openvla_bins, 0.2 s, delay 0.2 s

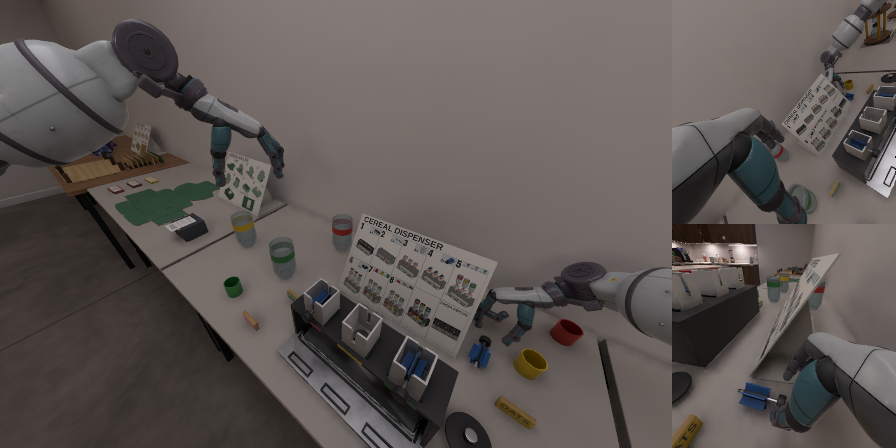R 452 305 643, -34 92 19, -72 -39 58, 30, tips 22 23 154, 22 93 155, 8 54 92. L -202 -117 529, -1 82 57, -90 24 -36, 110, tips 22 7 153, 30 -123 155, 6 -123 155. Base. Camera 683, 0 -83 -56

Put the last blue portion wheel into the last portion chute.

128 139 135 128 128 128 65 128 128 128 128 128 128 128 128 128 128 128 128 128 128 128 235 128 128 128 128 128 128 128 128 128 128 128 128
